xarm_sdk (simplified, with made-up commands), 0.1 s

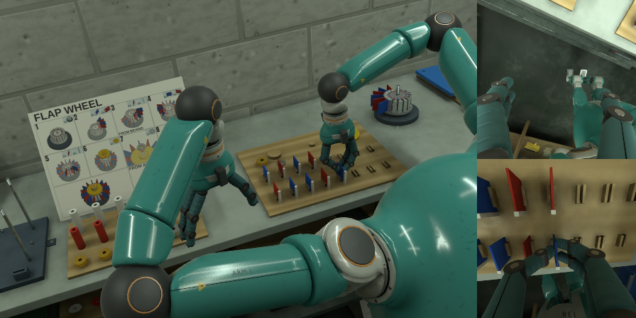R 420 -104 49, -2 -7 -100, -32 -95 8, 0, tips 0 -9 145, 12 6 146, -12 7 146. L 311 319 208, 0 0 -100, 0 -100 0, 126, tips 0 75 145, 12 -74 147, -12 -74 147. Base. Camera -270 594 777, 71 -41 -57, -57 -81 -13
right.set_servo_cartesian([420.5, -103.8, 49.2, 175.6, -0.3, -18.4])
right.set_gripper_position(0)
right.move_thumb(0.0, -8.7, 144.7)
right.move_index(11.5, 6.1, 146.4)
right.move_middle(-11.5, 7.0, 146.0)
left.set_servo_cartesian([311.3, 318.5, 208.1, 180.0, 0.0, 0.1])
left.set_gripper_position(850)
left.move_thumb(0.0, 75.1, 145.4)
left.move_index(11.5, -74.1, 146.5)
left.move_middle(-11.5, -74.1, 146.5)
base.move(0.0, 0.0, 0.0)

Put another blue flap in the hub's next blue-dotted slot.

right.set_servo_cartesian([421.3, -104.4, 70.2, 175.6, -0.4, -18.4])
right.move_thumb(0.0, 0.6, 140.0)
right.move_index(11.5, -2.8, 142.6)
right.move_middle(-11.5, 0.6, 143.3)
left.set_servo_cartesian([311.2, 318.8, 208.4, 180.0, 0.0, 0.1])
base.move(0.2, 0.1, 0.0)
